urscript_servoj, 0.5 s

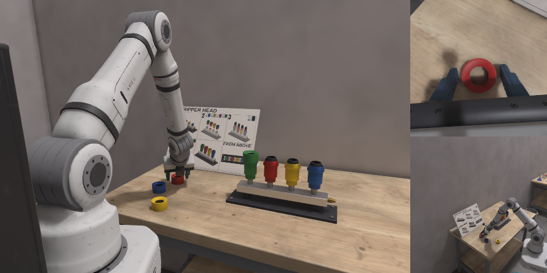R joints 12 45 113 123 22 30, 663 -57 26, 59 20 -78, 32 -95 0, 64. Torso joints 522. Camera -354 -274 432, 97 10 -23, 10 -100 -2
servoj([0.2129, 0.7805, 1.9765, 2.1390, 0.3887, 0.5251])
rq_move(107)
set_torso([0.522])

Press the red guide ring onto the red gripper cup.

servoj([0.2158, 0.7819, 1.9787, 2.1469, 0.3994, 0.5159])
rq_move(162)
